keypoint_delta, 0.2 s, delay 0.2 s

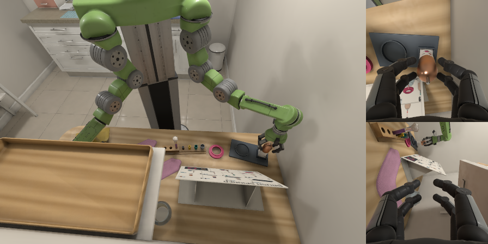R -310 733 296, 99 9 -14, 7 -99 -14, 25, tips 18 -21 146, 18 21 147, -18 21 147, -18 -21 146. L 427 794 404, 2 100 -5, 96 -4 -28, 43, tips 19 30 147, 18 -30 146, -18 -30 147, -18 30 146. Base. Camera 1706, -2 81 59, 100 3 0

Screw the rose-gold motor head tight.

R500500500501496499500504501t500501500i500501500m500500500r500501500 L499499494498502567508500454i500500501m500500500r500501500 B500500500
